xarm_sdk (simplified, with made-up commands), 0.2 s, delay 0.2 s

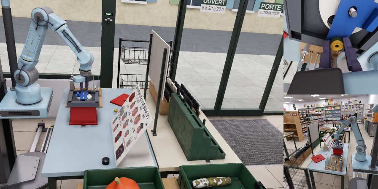R 426 -124 983, 0 0 -100, -87 -50 0, 22. Base. Camera 433 -1578 1625, 22 88 -42, 98 -20 9
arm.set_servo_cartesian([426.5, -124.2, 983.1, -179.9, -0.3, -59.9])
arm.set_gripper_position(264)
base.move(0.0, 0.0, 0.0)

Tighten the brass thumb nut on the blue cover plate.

arm.set_servo_cartesian([428.5, -133.7, 982.0, -179.4, 0.0, -111.6])
arm.set_gripper_position(6)
base.move(0.1, 0.2, 0.0)
